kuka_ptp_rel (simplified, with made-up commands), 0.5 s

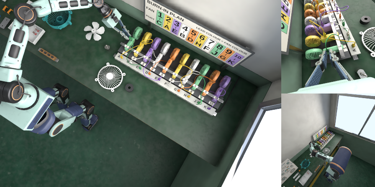R joints -20 75 -57 65 22 51 76, 662 -241 106, 1 -61 -80, -100 1 -2, 11. Torso joints 371. Base. Camera 195 -645 1232, 16 12 -98, 52 -86 -1

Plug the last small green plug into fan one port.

PTP_REL {A1 0.10, A2 -0.07, A3 -0.01, A4 -0.15, A5 -0.04, A6 0.15, A7 -0.07}
GRIP(48.3)
